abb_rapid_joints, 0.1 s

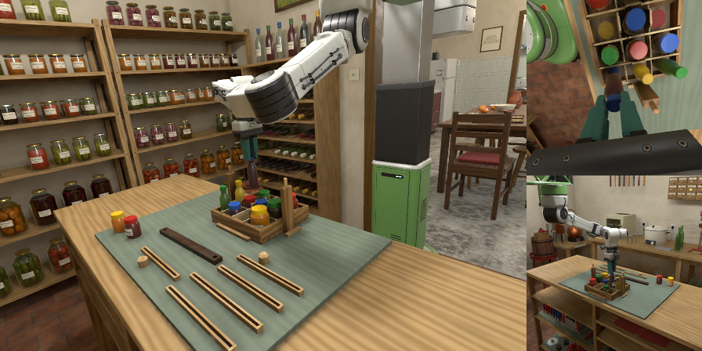R joints -11 68 98 125 -67 -96 -23, 513 -260 202, 0 0 -100, 100 -1 0, 21. Torso joints 607. Base. Camera 1138 504 430, -63 -72 -29, -73 68 -9
MoveAbsJ [-11.0,67.9,97.7,124.7,-67.4,-96.3,-23.5], vmax, fine, tool0;
g_MoveTo 21.0;
Set_torso [607.2];
Set_base [0.0,0.0,0.0];

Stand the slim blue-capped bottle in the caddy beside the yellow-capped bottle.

MoveAbsJ [-11.7,67.1,99.2,124.2,-66.1,-95.6,-22.8], vmax, fine, tool0;
g_MoveTo 0.0;
Set_base [0.1,0.1,0.0];
